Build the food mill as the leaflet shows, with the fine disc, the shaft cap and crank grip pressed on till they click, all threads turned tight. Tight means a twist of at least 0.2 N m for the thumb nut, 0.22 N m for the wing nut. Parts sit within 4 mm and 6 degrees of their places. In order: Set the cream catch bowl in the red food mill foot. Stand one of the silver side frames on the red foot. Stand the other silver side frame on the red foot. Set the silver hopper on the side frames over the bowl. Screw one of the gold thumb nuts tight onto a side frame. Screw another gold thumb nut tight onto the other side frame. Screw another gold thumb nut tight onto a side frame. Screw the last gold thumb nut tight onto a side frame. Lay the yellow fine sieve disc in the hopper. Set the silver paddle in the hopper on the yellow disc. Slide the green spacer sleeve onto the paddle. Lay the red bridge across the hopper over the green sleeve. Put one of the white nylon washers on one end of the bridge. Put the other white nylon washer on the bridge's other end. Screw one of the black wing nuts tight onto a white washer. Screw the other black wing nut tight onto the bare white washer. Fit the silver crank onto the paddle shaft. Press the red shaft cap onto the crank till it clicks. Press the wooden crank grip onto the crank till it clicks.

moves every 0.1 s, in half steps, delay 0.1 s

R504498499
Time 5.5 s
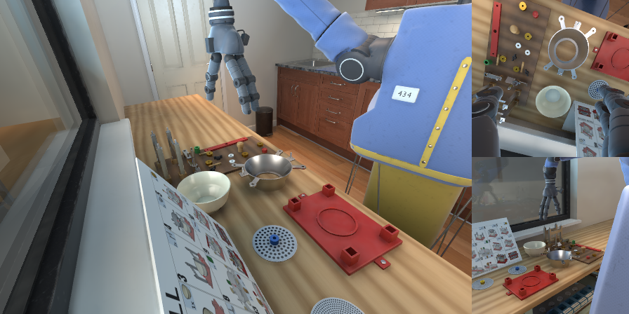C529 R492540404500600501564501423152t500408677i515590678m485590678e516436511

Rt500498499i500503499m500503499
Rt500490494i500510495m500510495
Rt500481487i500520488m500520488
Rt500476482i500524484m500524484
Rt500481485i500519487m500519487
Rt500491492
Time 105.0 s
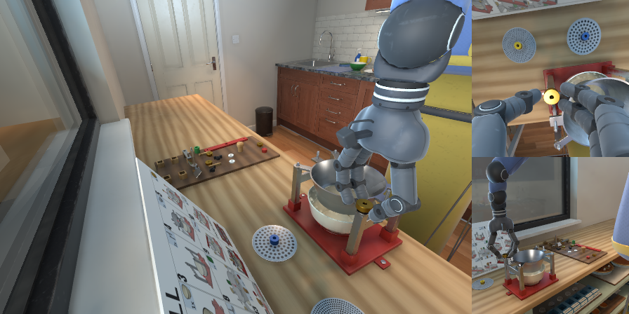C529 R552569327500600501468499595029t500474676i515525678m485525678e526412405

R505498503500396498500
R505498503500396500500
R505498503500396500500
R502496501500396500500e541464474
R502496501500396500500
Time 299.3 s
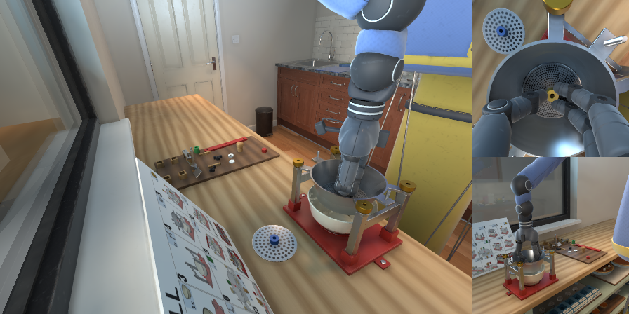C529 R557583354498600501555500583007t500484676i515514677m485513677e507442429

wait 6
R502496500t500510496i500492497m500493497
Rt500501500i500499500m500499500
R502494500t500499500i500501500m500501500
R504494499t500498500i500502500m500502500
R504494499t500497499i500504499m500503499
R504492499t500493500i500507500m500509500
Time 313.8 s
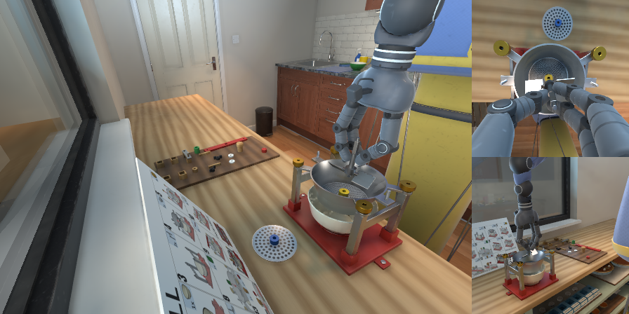C529 R560563356492600504461493592000t500489676i515513678m485505675e510426426

R500536498500500500500
R504516499
R504504499
hold
hold
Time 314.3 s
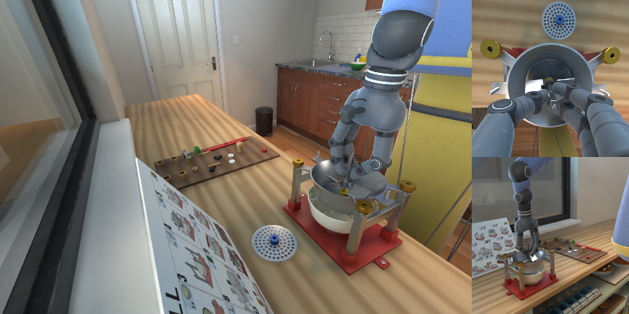C529 R559570355493600505461493592000t500489676i515513678m485505675e509432425

hold
R504500499
R504504499
R504504499
R502502500
R502502500
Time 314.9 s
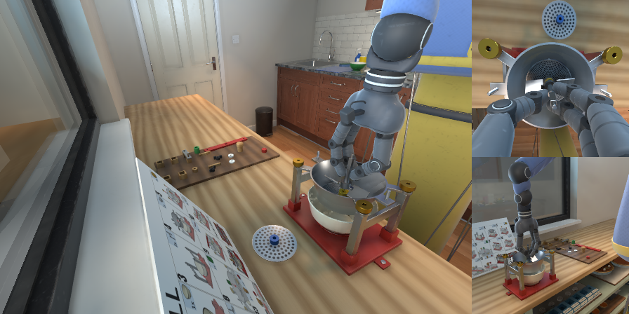C529 R559571355493600505461493592000t500489676i515513678m485505675e509433425

R502506501
R504508501
R504496499
hold
hold
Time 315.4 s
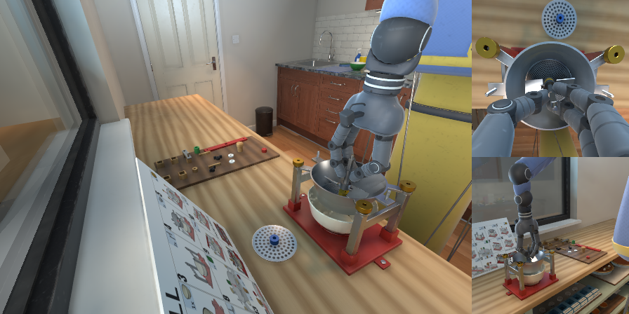C529 R559571355492600504461493592000t500489676i515513678m485505675e509433425

hold
hold
hold
hold
R504502499
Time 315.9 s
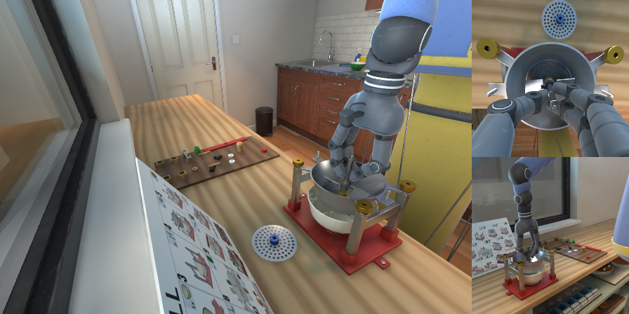C529 R559571355493600505461493592000t500489676i515513678m485505675e509433425

R502506500
R502498500
R504496499
R504498499
hold
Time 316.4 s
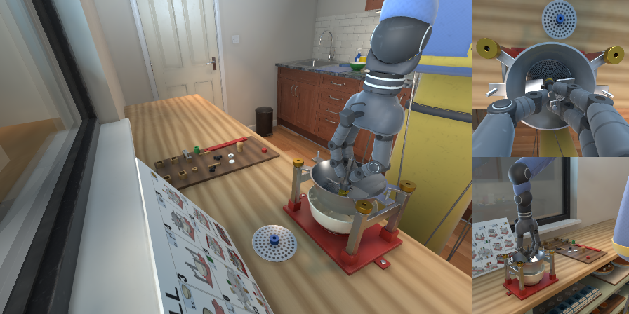C529 R559571355493600504461493592000t500489676i515513678m485505675e509434425

hold
hold
R504496499
R504480499
R504458499
R504438499
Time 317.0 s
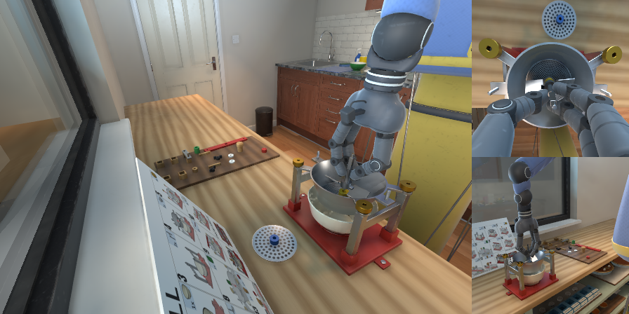C529 R559569355493600504461493592000t500488676i515513678m485505675e509433425

R506432501
R514440505
R521456509
R527484510
R525508510
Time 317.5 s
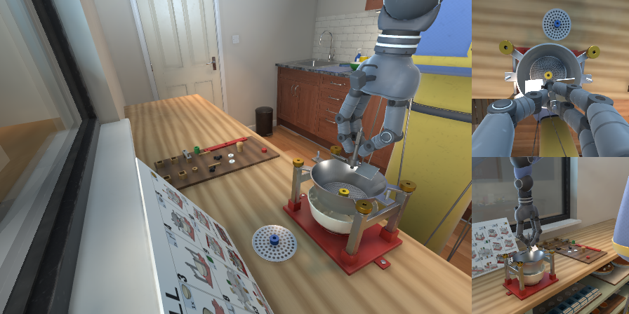C529 R562556357492600504461493592000t500488676i515513678m485505675e510423428

R518514506
hold
R504498501
hold
hold
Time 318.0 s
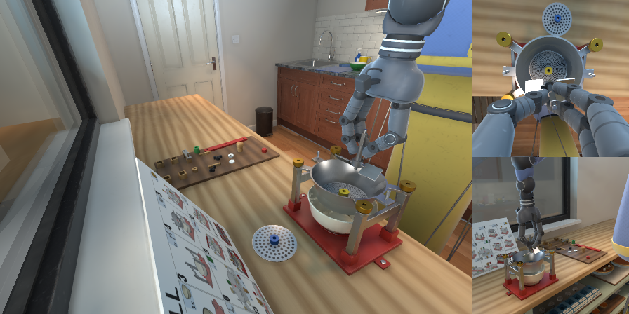C529 R564558358493600504461493592000t500488676i515513678m485505675e510425427

hold
R490504492500502498500e499504504
R476514485501504498500
R474532486
R483548490
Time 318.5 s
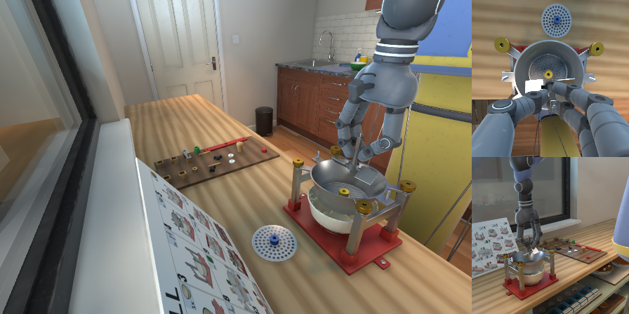C529 R561560356494600505462493592000t500488676i515513678m485505675e510425427

R492548494500502500500
R500536498
R504518499
hold
R504496499
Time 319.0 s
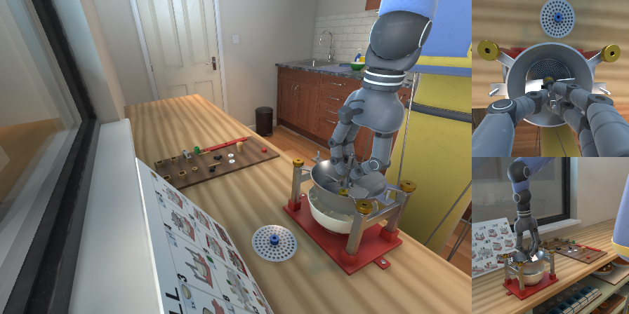C529 R559570355494600506463493593000t500488676i515513678m485505675e509433426

hold
hold
R502500500
hold
R504502499
R504502499
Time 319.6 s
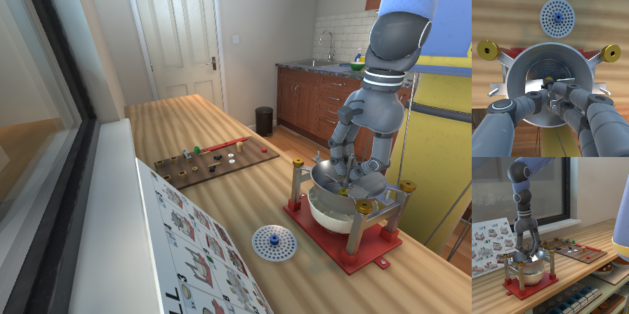C529 R559570355494600505463493593000t500488676i515513678m485505675e509433426

R504504499
R504504499
R504506501
R502508501
R502508501
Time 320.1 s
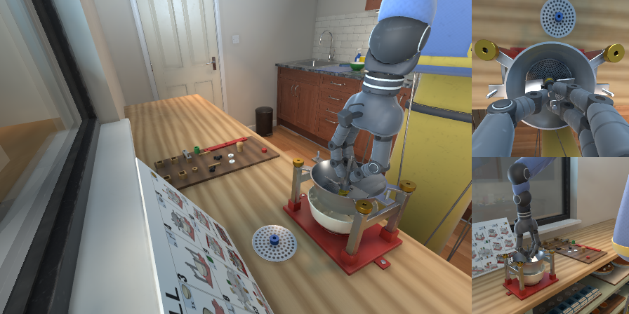C529 R559572355494600505463493593000t500488676i515513678m485505675e509435425

R502504501
R502502501
hold
R504500499
hold
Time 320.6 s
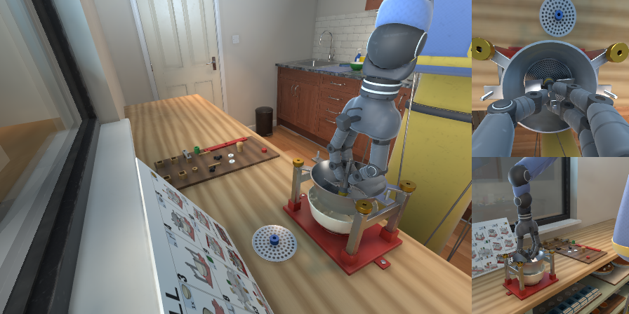C529 R559574356494600505463493593000t500488676i515513678m485505675e509436426

hold
hold
R502496500t500504498i500495498
Rt500499500i500499500
R504494499t500498500i500501500m500502500
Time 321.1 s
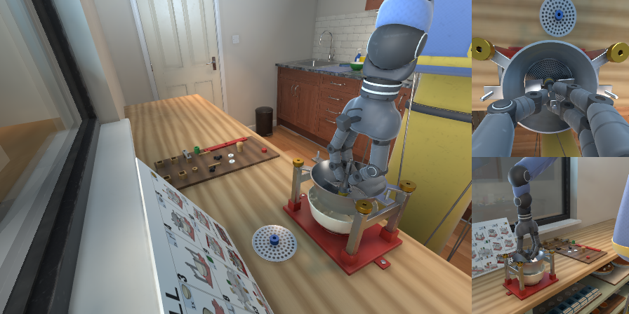C529 R559574356494600505463493593000t500488676i515513678m485504675e509436425

R504494499t500497500i500502500m500503500
R504494499t500497499i500504499m500505500
R502492500t500493500i500508499m500510501
R502472500t500490500i500509500m500514502
R502450501i500506500m500512502
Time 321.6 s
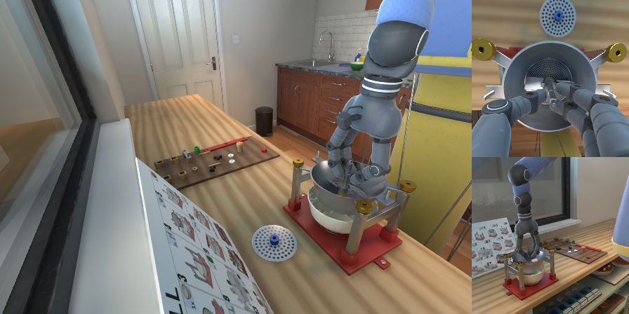C529 R559572356494600505463493593012t500481676i515519678m485512676e509436426

R504430501m500508501e502448516
R500420502t500497500i500502500m500506501
R492432510
R479452524
R451478546
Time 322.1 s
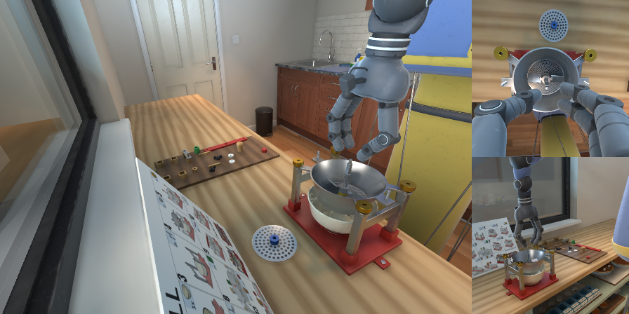C529 R557556357494600505463493593028t500474676i515524678m485524678e509423430

R428496570500502500500
R416510586500506498500m500501500e462506618
R410516589498508499500e466510625
R411520591498510500500e472516624
R413524591500510500500e476522625
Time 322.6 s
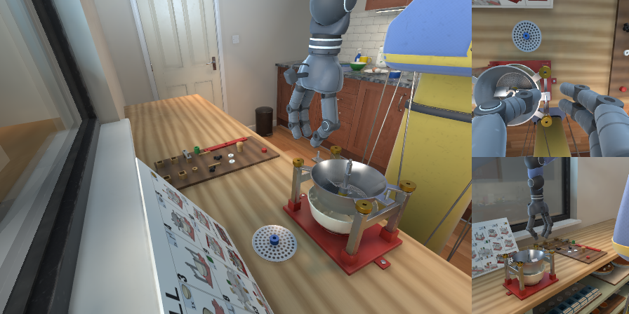C529 R537557377495600504467495594029t500474676i515525678m485525678e501422456

R412526587500510500500e482522623
R410528589498510499500e489524626
R412528589498510500500
R411530591498512500500
R410534589498512500500
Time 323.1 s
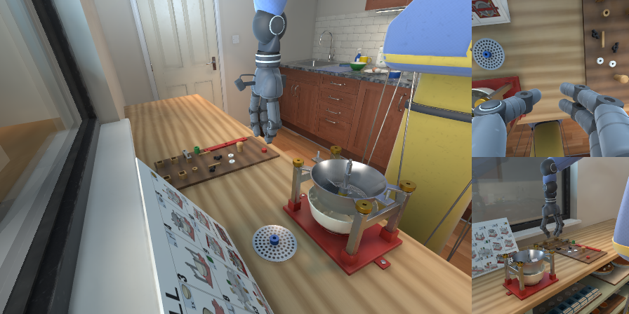C529 R513565401497600503476497597029t500474676i515525678m485525678e497427488

R410536589498512499500e508528603
R412534587498510500500e510546604
R413534584498510500500e513558598
R414538588500512500500
R412538589500512500500
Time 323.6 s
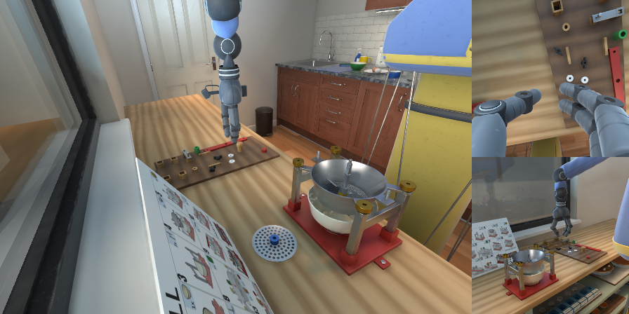C529 R490575424499600501485499599029t500474676i515525678m485525678e499438515

R414538586498510500500
R414540586498510500500e516524558
R414540586498510500500e515522546
R415542584498508500500e511528537
R422548578e511550537
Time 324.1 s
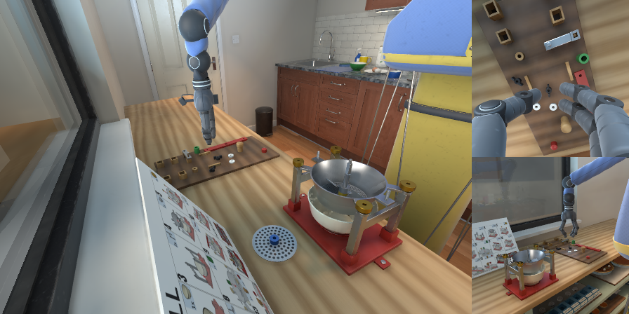C529 R466586448501600500495500600029t500474676i515525678m485525678e504444532

R428542569500502502500e506546523
R453542552
R468526530
R489514513
R500504502
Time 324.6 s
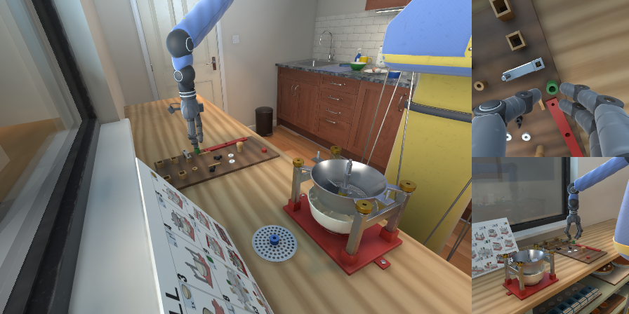C529 R452597462501600500496500600029t500474676i515525678m485525678e505453537

hold
hold
R502508500
R500520500
R502526500
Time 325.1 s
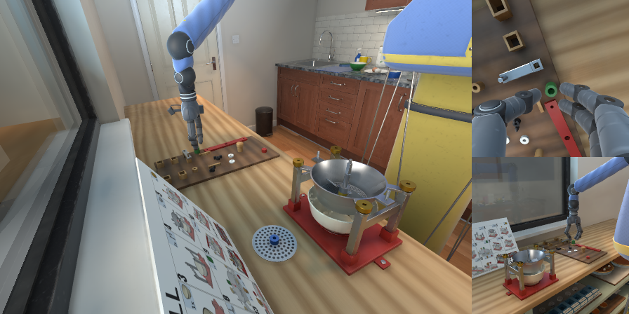C529 R452598462500600500496500600029t500474676i515525678m485525678e505454537

R503522497t500504500i500496500m500496500
R504512499t500512500i500488500m500488500
R504502499t500505500i500496500m500496500
Rt500504499i500496499m500496499
Rt500508497i500494498m500494498
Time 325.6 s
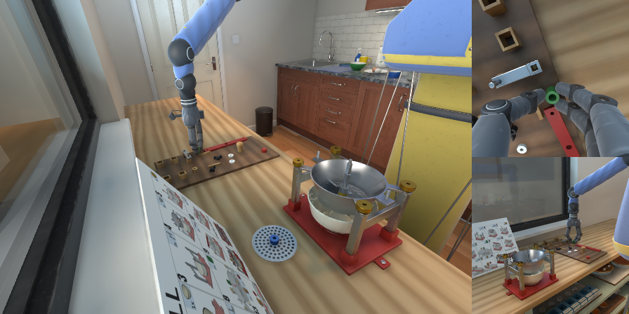C529 R452603462500600500496500600015t500481677i515518678m485519678e505456535

Rt500513494i500489496m500489496
Rt500512495
Rt500511496i500491497m500490497
hold
R504494499
